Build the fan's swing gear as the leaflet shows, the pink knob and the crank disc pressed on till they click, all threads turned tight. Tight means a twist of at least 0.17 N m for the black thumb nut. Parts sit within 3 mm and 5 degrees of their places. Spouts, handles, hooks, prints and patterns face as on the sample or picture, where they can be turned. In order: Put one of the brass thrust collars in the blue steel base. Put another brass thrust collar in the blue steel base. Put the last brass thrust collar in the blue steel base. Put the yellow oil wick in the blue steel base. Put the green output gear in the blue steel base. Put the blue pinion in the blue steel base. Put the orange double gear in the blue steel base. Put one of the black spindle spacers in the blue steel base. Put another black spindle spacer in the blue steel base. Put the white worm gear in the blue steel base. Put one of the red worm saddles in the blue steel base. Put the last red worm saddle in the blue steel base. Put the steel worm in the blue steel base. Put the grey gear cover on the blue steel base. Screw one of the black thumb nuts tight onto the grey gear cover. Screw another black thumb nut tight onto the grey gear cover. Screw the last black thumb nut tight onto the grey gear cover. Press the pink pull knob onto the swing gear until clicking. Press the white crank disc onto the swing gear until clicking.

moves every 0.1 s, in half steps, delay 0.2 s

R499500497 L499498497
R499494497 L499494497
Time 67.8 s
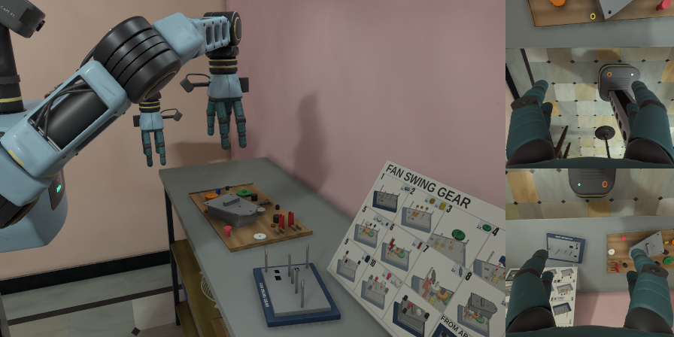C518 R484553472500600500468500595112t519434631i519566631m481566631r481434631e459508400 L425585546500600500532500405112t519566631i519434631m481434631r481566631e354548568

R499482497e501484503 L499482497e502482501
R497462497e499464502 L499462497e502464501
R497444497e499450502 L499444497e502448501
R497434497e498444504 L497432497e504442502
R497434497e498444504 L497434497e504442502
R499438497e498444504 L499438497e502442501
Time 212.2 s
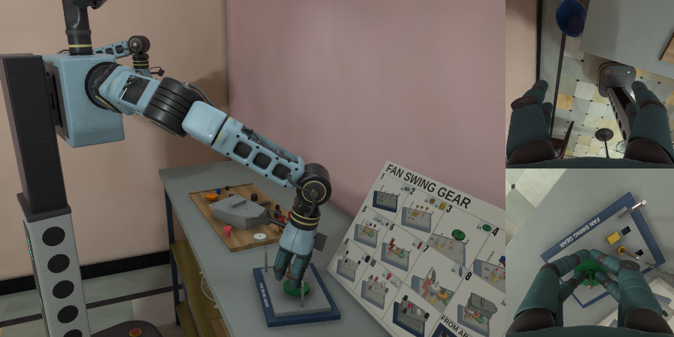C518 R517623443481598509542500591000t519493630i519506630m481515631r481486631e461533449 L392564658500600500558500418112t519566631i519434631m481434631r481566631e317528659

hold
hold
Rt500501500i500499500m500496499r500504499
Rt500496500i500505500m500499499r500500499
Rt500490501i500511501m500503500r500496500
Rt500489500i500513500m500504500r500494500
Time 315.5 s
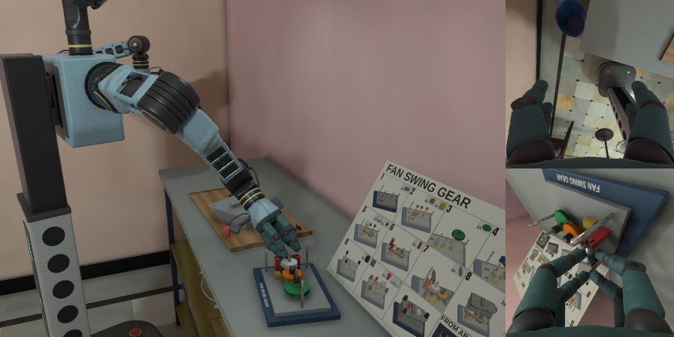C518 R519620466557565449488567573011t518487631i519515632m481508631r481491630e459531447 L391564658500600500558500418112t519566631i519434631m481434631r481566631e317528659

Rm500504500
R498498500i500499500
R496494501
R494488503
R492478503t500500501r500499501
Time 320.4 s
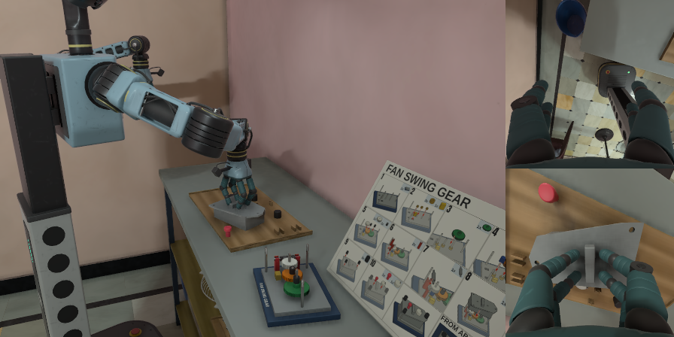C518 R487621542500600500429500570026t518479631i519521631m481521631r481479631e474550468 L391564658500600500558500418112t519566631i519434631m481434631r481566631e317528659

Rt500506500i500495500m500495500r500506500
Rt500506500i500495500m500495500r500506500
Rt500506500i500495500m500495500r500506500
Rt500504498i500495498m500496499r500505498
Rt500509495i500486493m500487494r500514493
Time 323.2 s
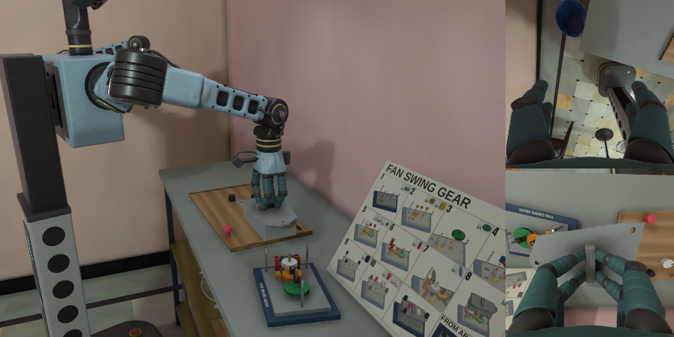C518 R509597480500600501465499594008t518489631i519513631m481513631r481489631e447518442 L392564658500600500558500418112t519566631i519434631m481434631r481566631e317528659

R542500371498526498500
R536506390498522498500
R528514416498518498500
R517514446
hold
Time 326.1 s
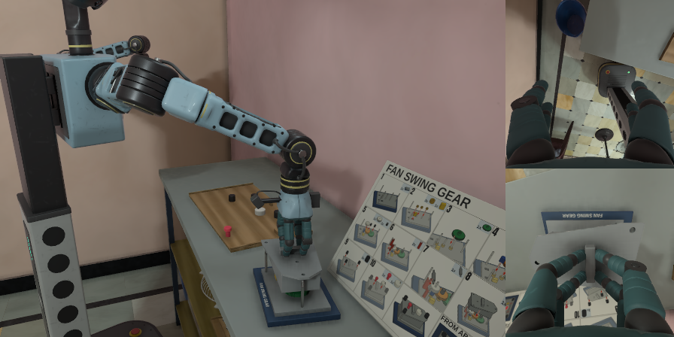C518 R520610450500600500485500599008t518489631i519513631m481513631r481489631e451522443 L392564658500600500558500418112t519566631i519434631m481434631r481566631e317528659

R498506500
R496506501
R496508501
R496510501
R498512500
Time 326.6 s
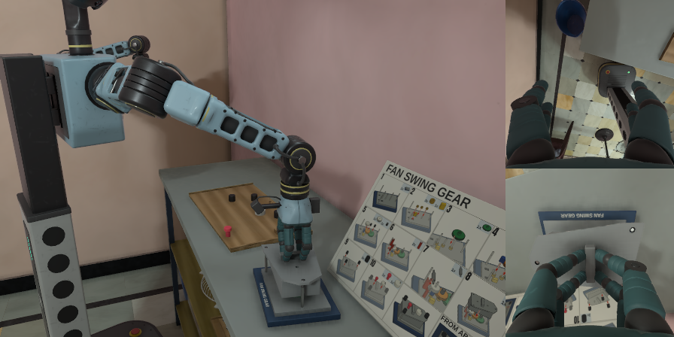C518 R520612450500600500485500599008t518489631i519513631m481513631r481489631e452523443 L392564658500600500558500418112t519566631i519434631m481434631r481566631e317528659

R498512500
R498510500
R496506501
hold
hold
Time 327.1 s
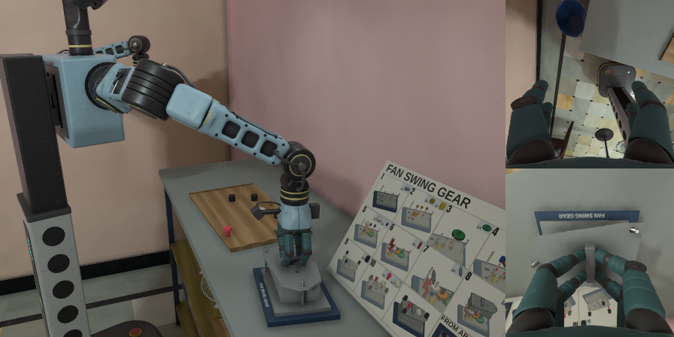C518 R520616450500600500485500599008t518489631i519513631m481513631r481489631e453524444 L392564658500600500558500418112t519566631i519434631m481434631r481566631e317528659

Rt500514494m500476487
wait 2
R498498500t500507497i500488495m500488494r500512494
Rt500500499i500501500m500501500r500501500
Rt500498500i500502500m500502500r500498500
Rt500496500i500504500m500504500r500496500
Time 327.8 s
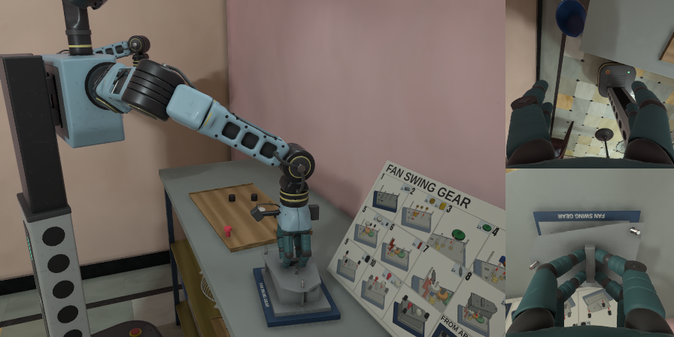C518 R520617450500600500485500599009t518488631i519514631m481514631r481489631e453524444 L392564658500600500558500418112t519566631i519434631m481434631r481566631e317528659

Rt500489500i500510500m500510500r500488500
Rr500488500
Ri500505500m500505500r500492500
hold
hold
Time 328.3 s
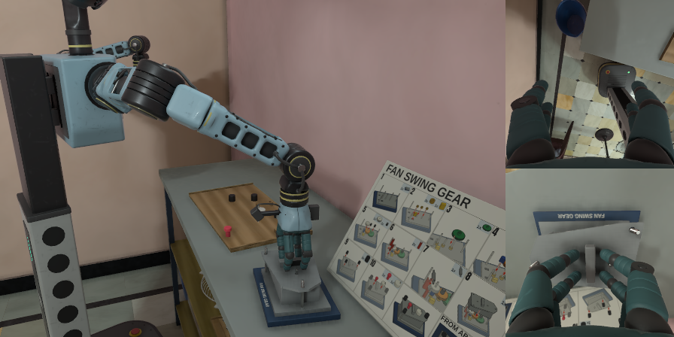C518 R520616450500600500485500599029t518478631i519523631m481523631r481478631e453524444 L392564658500600500558500418112t519566631i519434631m481434631r481566631e317528659

hold
hold
hold
R500500500
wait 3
R498482498
R497466505
R497452531
R497452563500498498500
R498466604501498496500
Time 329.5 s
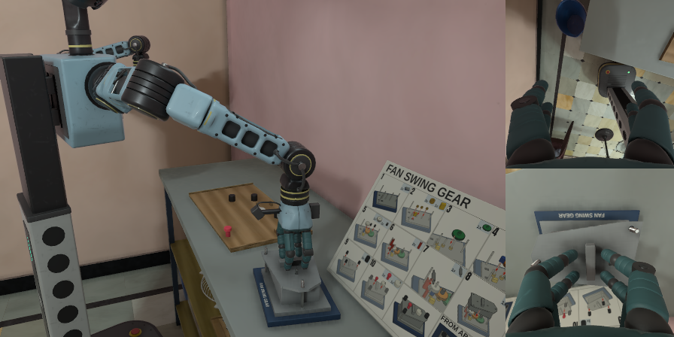C518 R520616450500600500485500599031t518476631i519524631m481524631r481476631e453524444 L392564658500600500558500418112t519566631i519434631m481434631r481566631e317528659

R498482630501498496500
R500496648501498496500
R501504654501496496500
R499510657
R499512655501496496500
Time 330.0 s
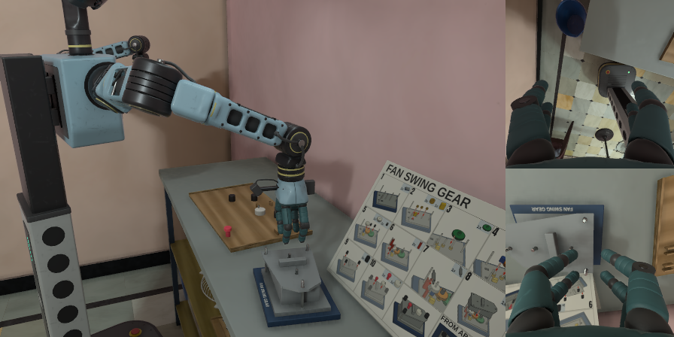C518 R520609466502600500484500599031t518476631i519524631m481524631r481476631e454523444 L391564658500600500558500418112t519566631i519434631m481434631r481566631e317528659

R499514655503498495500
R499516655503498495500
R499520655503498495500
R499522655501496496500e562560574
R499526655501496496500
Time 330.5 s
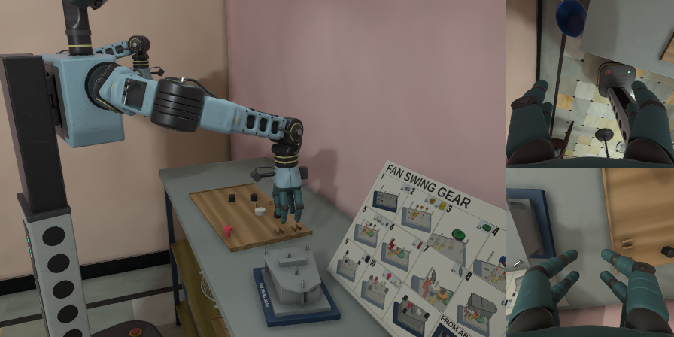C518 R521611497504600500482501598031t518476631i519524631m481524631r481476631e464534451 L392564658500600500558500418112t519566631i519434631m481434631r481566631e317528659

R500528652501496494500
R500532648
R500536638503498495500
R497540608
R497538576
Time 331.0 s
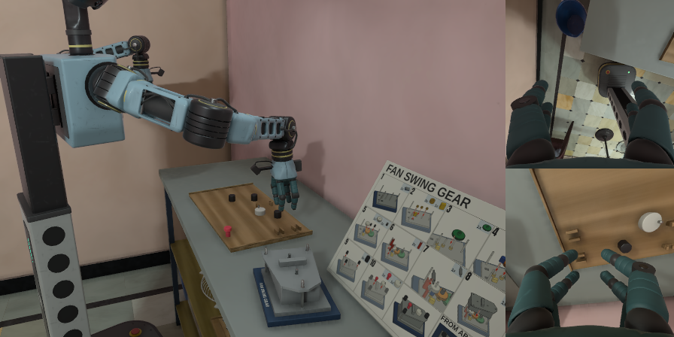C518 R521617531507600501480501598031t518476631i519524631m481524631r481476631e476546468 L392564658500600500558500418112t519566631i519434631m481434631r481566631e317528659

R497526541502500498500
hold
hold
hold
R500500498
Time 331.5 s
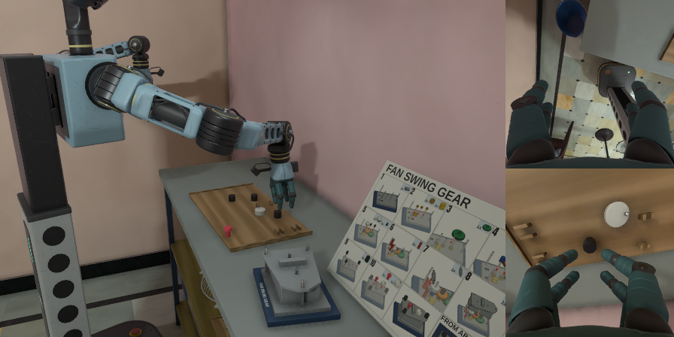C518 R521624547508600502479500598031t518476631i519524631m481524631r481476631e479552480 L391564658500600500558500418112t519566631i519434631m481434631r481566631e317528659

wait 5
R499500496
hold
hold
hold
hold
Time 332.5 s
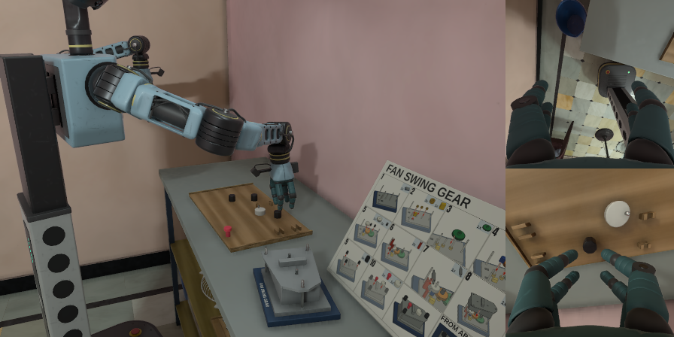C518 R521624546508600502479500598031t518476631i519524631m481524631r481476631e479552480 L391564658500600500558500418112t519566631i519434631m481434631r481566631e317528659

R498510502500486498500
R496520503500476498500
R496528503500476500500
R498530500
R498524500
R498518500
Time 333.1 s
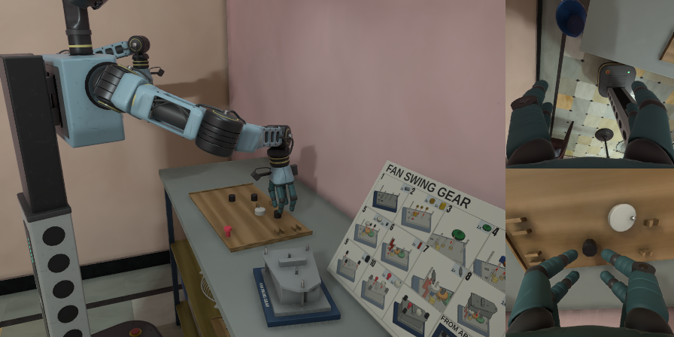C518 R521626547509600502471500596031t518476631i519524631m481524631r481476631e479553481 L391564658500600500558500418112t519566631i519434631m481434631r481566631e317528659

hold
hold
R500500498
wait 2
Rt500510500i500495500m500490500r500510500
hold
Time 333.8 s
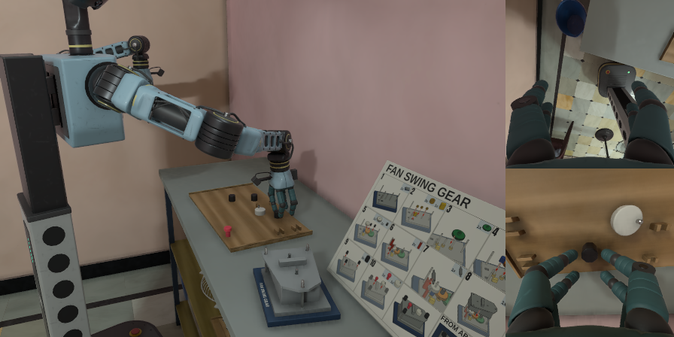C518 R521630547508600503468500595031t518476631i519524631m481524631r481476631e479555482 L391564658500600500558500418112t519566631i519434631m481434631r481566631e317528659

Rt500504500i500495500m500495500r500505500
Ri500499500m500498500r500502500
Rt500505498i500490497m500492497r500508497
Rt500512495i500482493m500483493r500517492
Rt500516493i500476489m500478489r500522488
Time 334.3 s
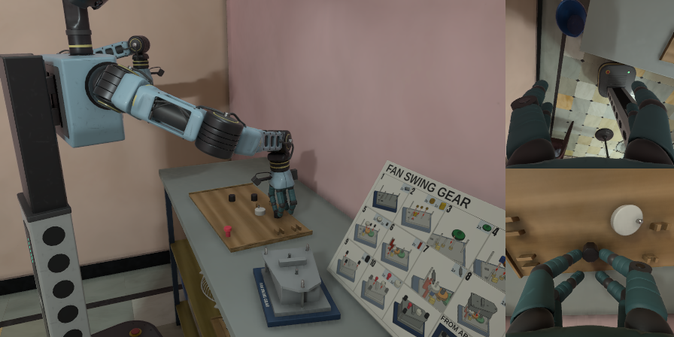C518 R521630547508600503468500595021t518482631i519520631m481516631r481484631e479555482 L391564658500600500558500418112t519566631i519434631m481434631r481566631e317528659

Rm500484492r500516492
Ri500477490r500513494
Rt500515495
R498492498
R500480498
R499464484
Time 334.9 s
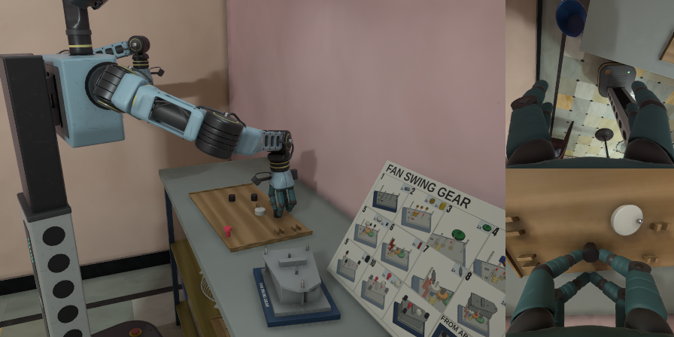C518 R521630547508600503468500595016t518485630i519518631m481506627r481495627e479555482 L391564658500600500558500418112t519566631i519434631m481434631r481566631e317528659

R501450459500498500500
R501444427500496500500
R504444394500494500500
R504450371500492500500
R506458359500492500500
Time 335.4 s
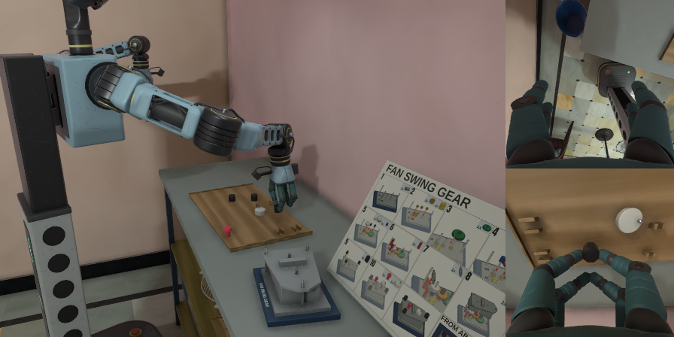C518 R521623542508600503467500595016t518485630i519518631m481506627r481495627e478551476 L391564658500600500558500418112t519566631i519434631m481434631r481566631e317528659

R505464355500492500500
R507470355500492500500
R505474353498492500500
R505476353498492502500
R505478353498492502500
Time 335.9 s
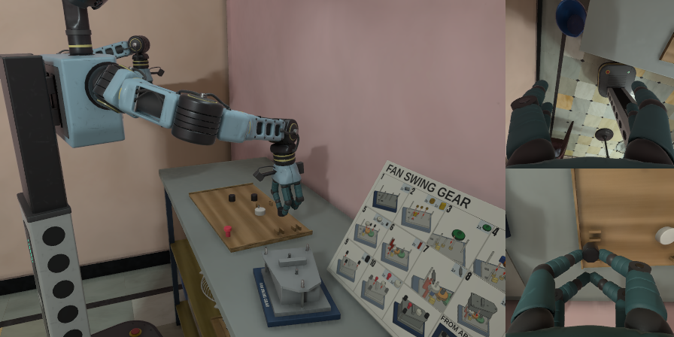C518 R523615515509600504462500593016t518485630i519518631m481506627r481495627e469540458 L391564658500600500558500418112t519566631i519434631m481434631r481566631e317528659

R507480353500492500500
R507482353500492500500
R506484351500494500500
R506484351500494500500
R504486351498492500500e468478481
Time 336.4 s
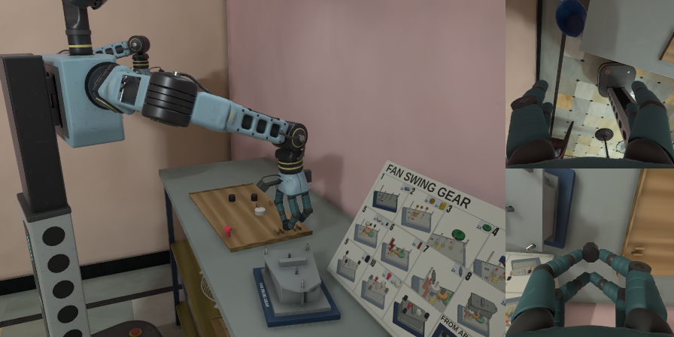C518 R524611486508600504457500590016t518485630i519518631m481506627r481495627e459528447 L391564658500600500558500418112t519566631i519434631m481434631r481566631e317528659

R504488351498492498500
R504488351498492498500
R505492355500492500500
R506492359498492500500
R505496377498492500500
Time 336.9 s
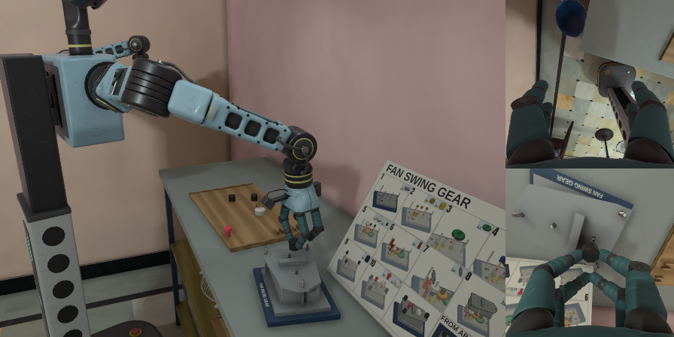C518 R526609459508600505453500588016t518485630i519518631m481506627r481495627e452523443 L392564658500600500558500418112t519566631i519434631m481434631r481566631e317528659

R501500402
R501500435
R498500466
hold
hold
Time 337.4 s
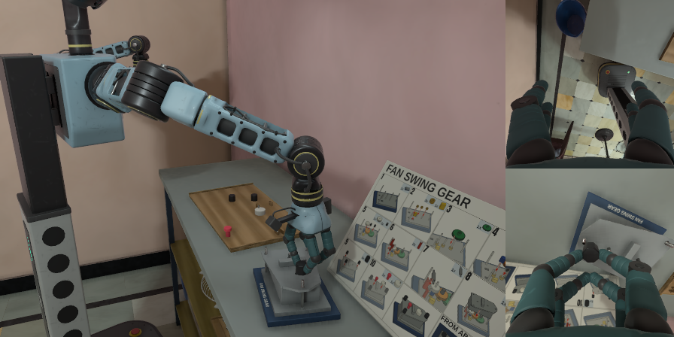C518 R527608434507600505449499586016t518485630i519518631m481506627r481495627e453525444 L392564658500600500558500418112t519566631i519434631m481434631r481566631e317528659

hold
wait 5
R496498503
hold
hold
hold
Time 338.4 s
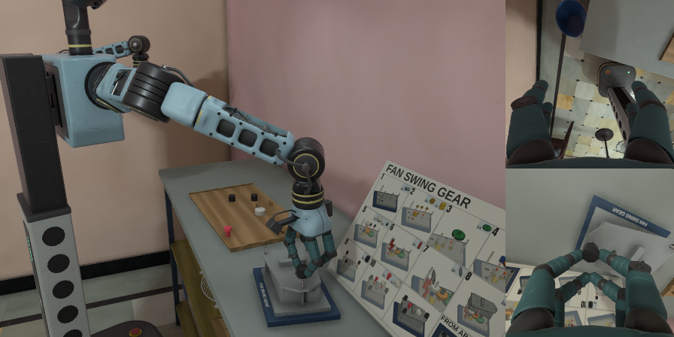C518 R527609432507600504449500586016t518485630i519518631m481506627r481495627e453525444 L392564658500600500558500418112t519566631i519434631m481434631r481566631e317528659

R498502498
R500506498
R500508498
R500508498
R498506498
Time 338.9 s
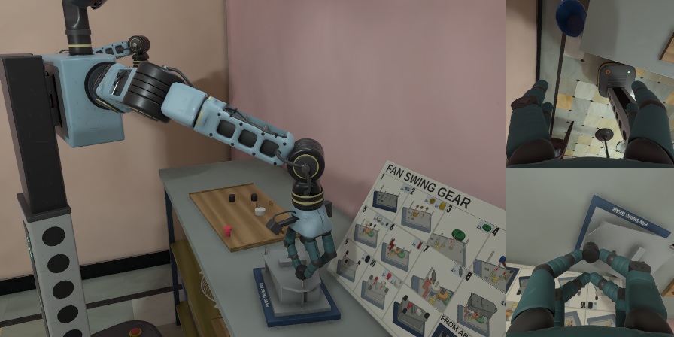C518 R527609432507600504449500586016t518485630i519518631m481506627r481495627e453525444 L392564658500600500558500418112t519566631i519434631m481434631r481566631e317528659

R498506498
R498506500
R498508500
R498510500
R496512501
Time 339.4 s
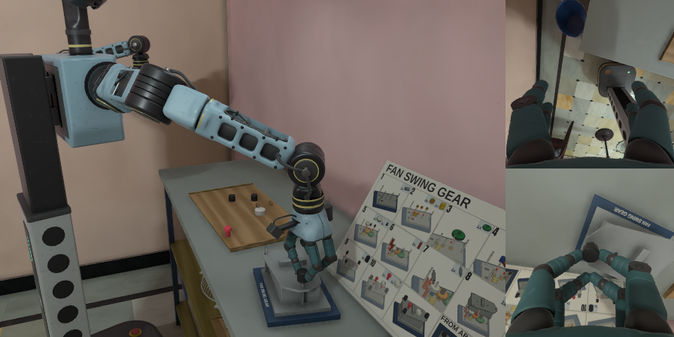C518 R527611431507600504449500586016t518485630i519518631m481506627r481495627e454526444 L392564658500600500558500418112t519566631i519434631m481434631r481566631e317528659

R496510501
R496508501
hold
R498502498
hold
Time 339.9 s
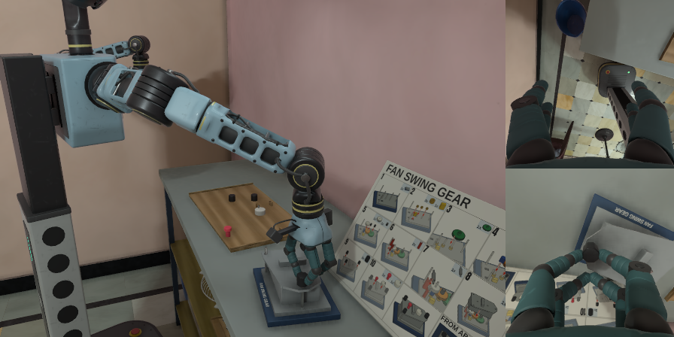C518 R527613431507600504449500586016t518485630i519518631m481506627r481495627e455527445 L392564658500600500558500418112t519566631i519434631m481434631r481566631e317528659

hold
hold
R498496498501514496500t500517492i500473487m500484491r500516491
R498496498503534493500t500520490i500468483m500479487r500520487
R497496492503568493500t500521489i500467482r500521486
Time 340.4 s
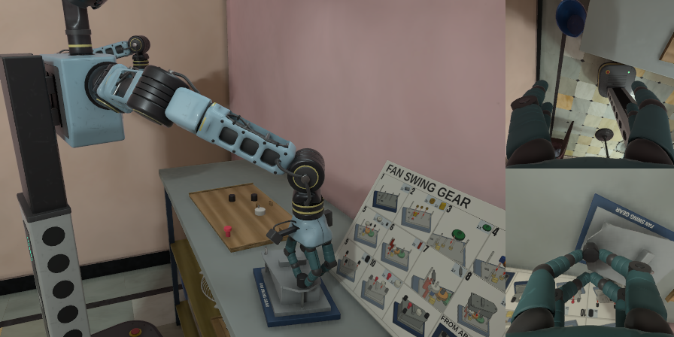C518 R527614431507600504449500586016t518485630i519518631m481506627r481495627e455527445 L392564658500600500558500418112t519566631i519434631m481434631r481566631e317528659

R498496488503598493500m500479486
R497498484501624494500
R495498483501642494500
R491498481499652496500
R487496484500656498500
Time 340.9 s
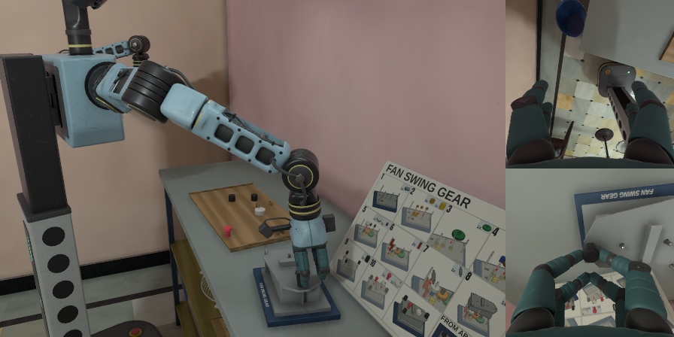C518 R527614429513599499503500600016t518486630i519518631m481505627r481495627e453525444 L392564658500600500558500418112t519566631i519434631m481434631r481566631e317528659

R483498485500658498500
R480498489500658500500
R479498494500658498500
R477498496500658500500
R478498500500658500500
